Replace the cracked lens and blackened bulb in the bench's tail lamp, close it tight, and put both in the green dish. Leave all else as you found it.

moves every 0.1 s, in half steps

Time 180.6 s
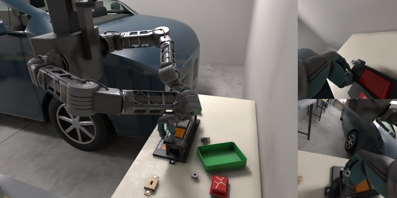C527 R509640430500600500446500584019t515530624i524563625m506564626r490540563e443573399 L539638499500600500420500440019t516470624i524437625m506436625r490459563e515564569

R500500498500610500500t501511497i499494498m500492497r500500497 L502500502500608502500t500489498i499505499m500507498r500500497
R502500498502612498500t502512497i499493499e408490436 L502500502498610500500t500488497e493478592
R502500498502610498500t502514496i499493498m499491496r500500497 L500500500498610500500t500486496r500500497
R502498498502606498500t502515496i499492498r500501497e417478455 L500500500500610500500t500484495i499505498m500507497e483488593
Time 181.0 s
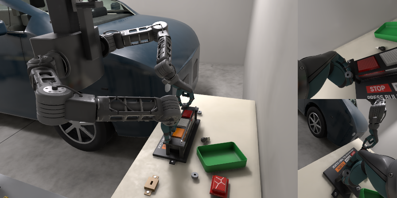C527 R509640430499600499521501598018t516530624i524563625m506564625r490540560e426571387 L539638500500600501401500515019t516471625i524437625m506437626r490459560e513559587

R502498498502600498500m499491497 L500500500500606500500i499506498r500499497
R502498498502590498500r500501498 L500502500498598502500e480490570
R502498498502580498500r500501498e462462487 L502500500498588502500
R502498498502572498500 L502502500498580502500t499486496m500508497r500499498
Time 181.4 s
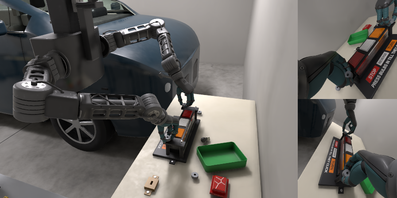C527 R509640430499600500574501567018t516530624i524563625m506563625r490542557e414565382 L539638500500600501432499574018t516470624i524437625m506436626r490458557e509557601

R502498498502566498500 L500502500500572500500
R502498500502560500500t500515496r500501499 L500500500500564500500t499487496r500499499
R500498500500558500500e500486502 L500500498500560500500t499486496
R500498500500560500500 L500500498498560500500t498490498i500504499m500506498e503546508
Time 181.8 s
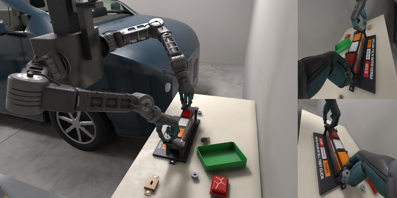C527 R509640430499600500596501530018t515530625i524562625m506563626r490543556e412559382 L539638500500600501472500596019t515471624i524437625m506437625r490457556e509556603

R502498498500566500500 L500500498498562500500t498490497e503568510
R502498498502572500500 L500500500500568502500t499488497
R502498498502582498500 L500500500500576500500t499487496i499504499m500507497
R502498500500592498500e549506517 L500500498498584500500t500486496i499505499m500508497
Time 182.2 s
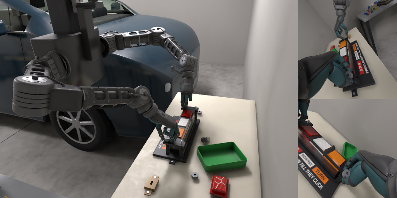C527 R509640430500600500597501476018t515530625i524562625m506563626r490543556e415561383 L539638500500600500521500598019t515471624i524437625m506436626r490457556e510568602

R502498500500600500500 L500500498498592500500t500485496
R502498500502606500500e583504541 L500500498500600500500i499506498
R502500498502610498500 L500500498500606500500
R502500500500612500500e584512553 L500500498500610500500e515510391
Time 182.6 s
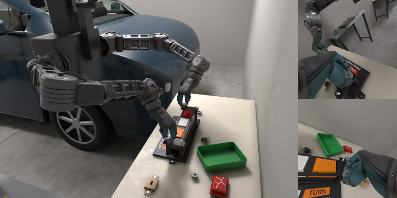C527 R509640430500600500554500416018t514529625i524562625m506563626r490543556e430563390 L539638500500600500580500560019t515471625i524438625m506437626r490457556e514575587

R500500500500612500500t503516496 L500500498500610500500
R500500500500612500500e570524555 L500500498500610498500e504486386
R500500500502584500500 L500500498500584498500
R500500500502542502500 L500498498502542498500
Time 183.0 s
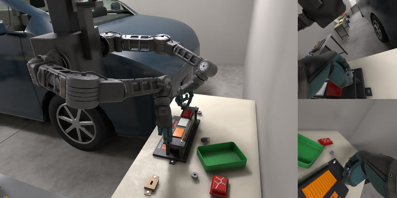C527 R509640430500600500491500400018t514530625i524562625m506564626r490543556e443567400 L539638500499600499600501499019t515471625i524438625m507437626r490457556e515574567

hold
hold
Rt504515496i498494498 L500500498i499505499
R500500500500500500500t502507498i499497499m500496498 L500500498502502500500t499493498i499502499m500503498
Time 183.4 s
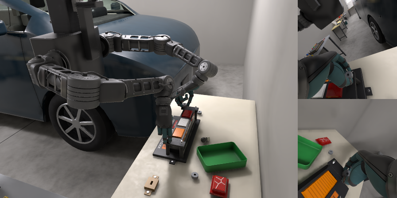C527 R509640430500600500489500401018t515530625i524562625m506564626r490543556e444568401 L539638500499600500600501497019t515471625i524438625m507437626r490457556e514574565

Rt499500500i501500500m500501500 Lt500501500i500499500m500499500
Rt499498500i500502500m500502500 Lt500502500i500498500m500498500
R500500500500492500500t500496500i500504500m500504500 L500500498500492498500t500504500i500496500m500496500
R500500500500456500500t500492500i499509500m500508500r500499503 L500500500500454498500t499506500i500492500m500492500r500501503
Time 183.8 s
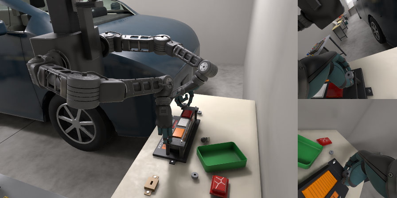C527 R509640430500600500494500400025t515526625i524566626m506567626r490543556e444567400 L539638499499600500600501501026t516475625i524435625m507434625r490457556e514574565

R500500498498416500500t500494500i500507500r500499505e454474460 L500502502502414498500m500494500r500501505e504498584
R498500500498394500500m500503500r500499505 L501502504502392498500t500503499r500501505
R498500500498390500500t500500499r500499506e424476446 L500500502500390500500t500500499r500501506e493490610
R498500498500390500500r500499505 L500500500500390500500t500499500r500501505
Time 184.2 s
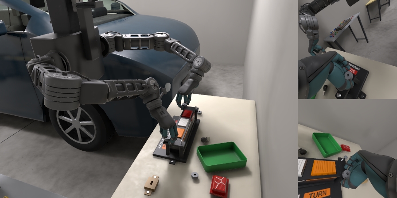C527 R509640430500600500563500423035t514522624i524572626m506572626r490541563e432563391 L539638500500600501573500568035t515478624i524429625m507429625r490459563e514573584

R500498498500390500500r500499504e415488454 L502498500500392500500
R498498498498394500500m501500499 L500498500500400498500
R500500500498402500500 L500500502498410498500r500500501
R500502498500412500500 L500500502498420500500
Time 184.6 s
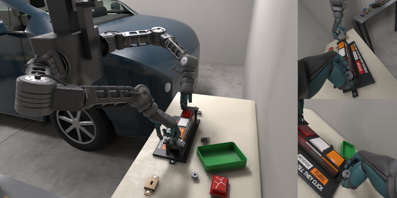C527 R509640430499600499599500485034t515522624i524572626m507572625r490540566e416561383 L539638500500600501513499599034t515478625i524429625m507429625r490459566e510568601

R502500498502420500500e468486490 L500500502500426500500e489450522
R502500498500430500500 L502498500500434500500
R502498498500438500500 L500498498500438500500
R500500498500440500500 L498500500500440500500e497492507
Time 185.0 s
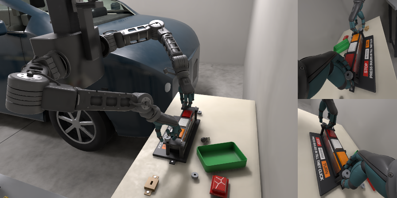C527 R509640430500600500594500534034t515522624i524572626m507572625r490540566e412559382 L539638500500600501467499594034t515478625i524429625m507429625r490459566e509559604

R502500498500442500500e500520498 L498502500500440500500e499524510
R502500498498440500500e504542497 L502502500500436500500
R498502500498434502500 L504498499500428498500
R498500500498426500500 L504498499500418498500
